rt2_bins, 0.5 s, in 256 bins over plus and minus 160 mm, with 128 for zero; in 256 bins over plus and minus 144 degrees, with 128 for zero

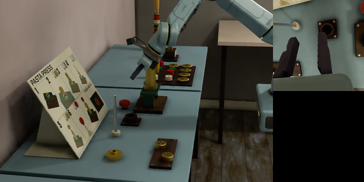R 652 193 197, 62 10 -78, 5 -99 -9, 33. Camera 341 1790 727, 18 -92 -34, -98 -18 -2

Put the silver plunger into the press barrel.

0 146 198 113 124 113 140 137
